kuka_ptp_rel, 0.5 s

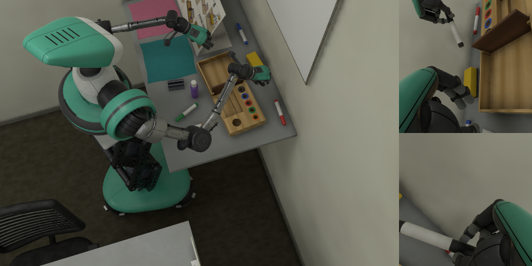R joints 36 29 -30 85 12 -72 36, 612 -270 160, 9 -12 -99, 97 -22 12, 6, tips 15 31 124, 16 59 125, 7 44 66, -9 40 59, -20 39 54. L joints 34 28 -40 95 51 -54 -45, 546 53 151, 45 1 -89, -26 96 -12, 27, tips 15 -26 124, 24 -68 126, 6 -67 125, -10 -40 66, -21 -39 60. Torso joints 449. Base. Camera -142 -890 1761, 22 34 -92, 79 -61 -4

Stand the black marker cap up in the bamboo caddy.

R: PTP_REL {A1 8.68, A2 -1.68, A3 -15.42, A4 6.54, A5 -11.94, A6 -15.67, A7 -10.63}
R: GRIP(0.0)
L: GRIP(26.4)
